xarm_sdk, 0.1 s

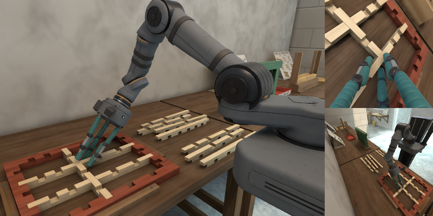R 558 329 32, 0 67 -74, 1 74 67, 31. Base. Camera -52 563 397, 70 -64 -31, -67 -74 1
arm.set_servo_cartesian([557.7, 329.1, 31.8, 137.8, -0.6, 179.7])
arm.set_gripper_position(207)
base.move(0.0, 0.0, 0.0)

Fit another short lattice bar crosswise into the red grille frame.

arm.set_servo_cartesian([557.7, 329.1, 35.9, 137.8, -0.6, 179.7])
arm.set_gripper_position(242)
